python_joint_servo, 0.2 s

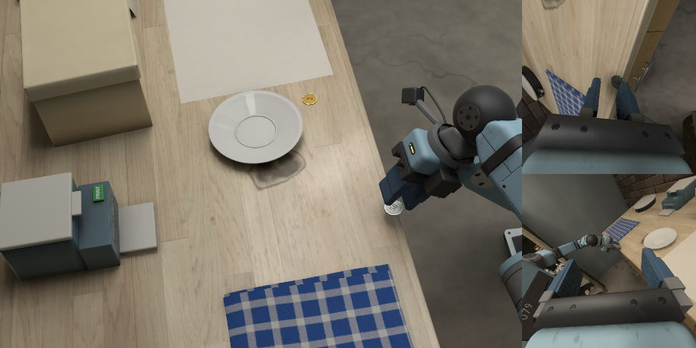R joints 21 33 1 134 -86 64 4, 458 -214 280, 35 94 -7, 85 -34 -40, 94. L joints 50 47 -64 127 34 -89 -22, 527 214 38, 56 0 -83, -83 0 -56, 28. Torso joints 289. Camera 750 793 915, -3 -60 -80, -99 15 -7
right.servo_j([0.375, 0.574, 0.019, 2.333, -1.505, 1.113, 0.068])
right.gripper.move(0.094)
left.servo_j([0.880, 0.827, -1.116, 2.216, 0.597, -1.549, -0.381])
left.gripper.move(0.028)
torso.move(0.289)

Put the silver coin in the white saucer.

right.servo_j([0.375, 0.574, 0.019, 2.334, -1.506, 1.113, 0.069])
left.servo_j([0.830, 0.854, -1.150, 2.285, 0.393, -1.502, -0.321])
